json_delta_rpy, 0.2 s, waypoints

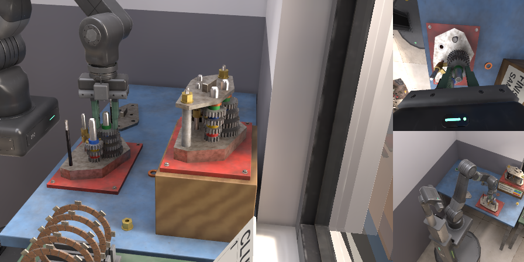R 426 -175 115, 0 0 -100, 99 14 0, 32. Base. Camera 748 -1104 566, -10 90 -44, 99 12 3

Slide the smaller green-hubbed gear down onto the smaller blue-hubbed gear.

{"arm": {"position": {"x": -0.1, "y": 0.2, "z": 12.3}, "rotation": {"roll": -0.1, "pitch": 0.0, "yaw": 0.0}}, "base": {"forward": 0.1, "left": 0.2, "turn_left": 0.0}}
